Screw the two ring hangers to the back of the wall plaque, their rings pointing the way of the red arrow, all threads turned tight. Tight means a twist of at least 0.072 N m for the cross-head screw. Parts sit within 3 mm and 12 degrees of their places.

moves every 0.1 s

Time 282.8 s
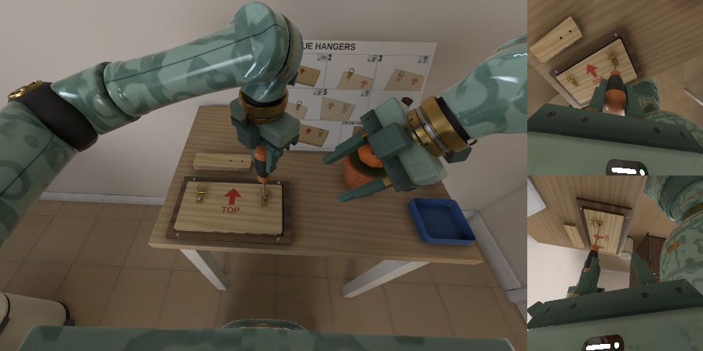C553 R527574304441580507524526407056e623554275 L499587321500600501570501429028e429550312 E501554

L499504500499506501500
L499504500499506501500
L499504500499506501500
L498504499500506500500
L500499500500500500500
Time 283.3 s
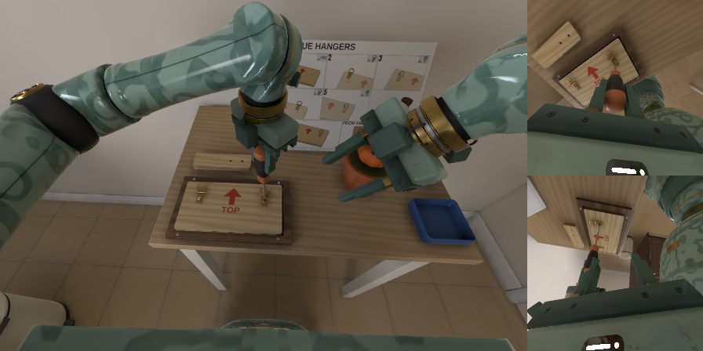C553 R527574304441580507524526407056e623554275 L499587321501600501565500424028e429551312 E501554

hold
hold
hold
hold
L500493500500497500500
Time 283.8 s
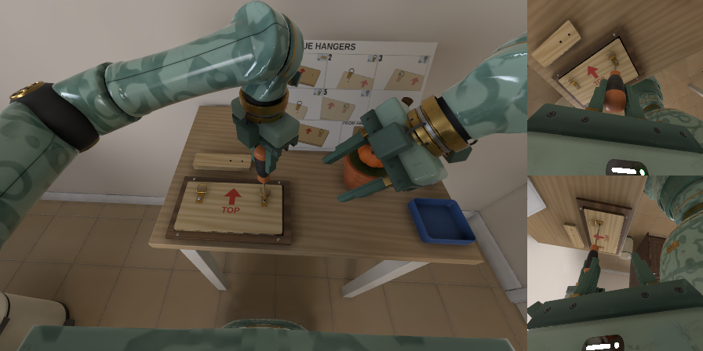C553 R527574304441580507524526407056e623554275 L499587321500600500567500426028e429550312 E501554

L500487500500494499500
L499481501499492495500
L500480503497489491500
L500485508497480486500
R499500502 L499494514497473481500
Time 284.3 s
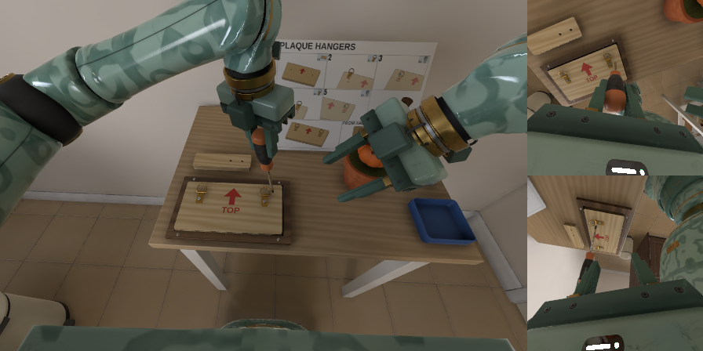C553 R527574304441580507524526407056e622554275 L499579323516599499583486446028e424547311 E501554

R494500510 L498501518498470479500
R489501521 L497504519500469479500e475537485
R484501531 L497507519503470480500
R481501538 L498508519505471482500
R480501540 L497508515506476485500
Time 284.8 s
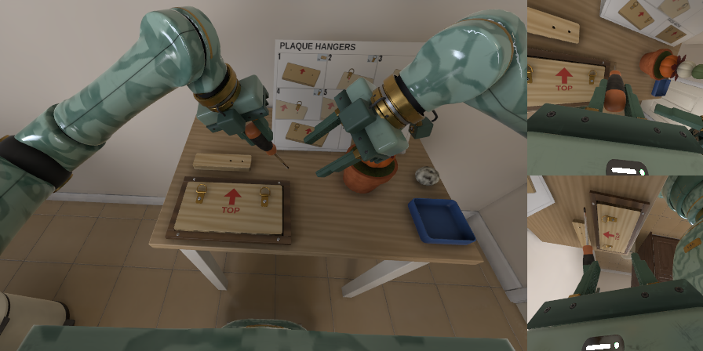C553 R519575319441580507524526406056e615556284 L498582334546586520589454493028e412565304 E501554

R480501541 L497508512506481488500
R480501540 L498506507504487492500
R481501538 L500502505502493496500
R486501529 L500500502501497498500
R490500520 L500500500
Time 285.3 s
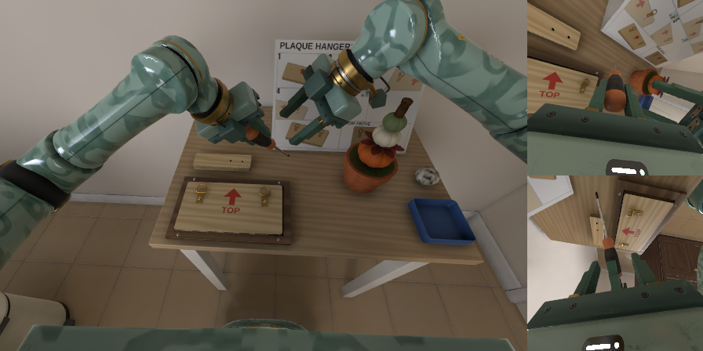C553 R510576338441580506524525406056e601555296 L497584337551580532583445506028e409573298 E501554

R495499510
hold
hold
hold
R500500499
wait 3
